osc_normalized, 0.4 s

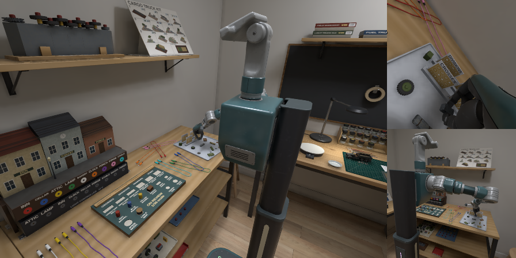R 502 -449 55, 0 -26 -97, 100 1 0, 4, tips 15 33 124, 16 57 125, 7 45 64, -10 42 57, -22 42 52. Base. Camera -118 651 680, 48 -78 -40, -85 -53 2

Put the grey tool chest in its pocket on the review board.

[-0.058, 0.469, 0.043, 0.000, 0.000, 0.000, 1.00, 0.000, 0.000, 0.000, 0.000, 0.000, 0.000, 0.000, 0.000, 0.000, 0.000, 0.000, 0.000, 0.000, 0.000, 0.000, 0.000, 0.000, 0.000]
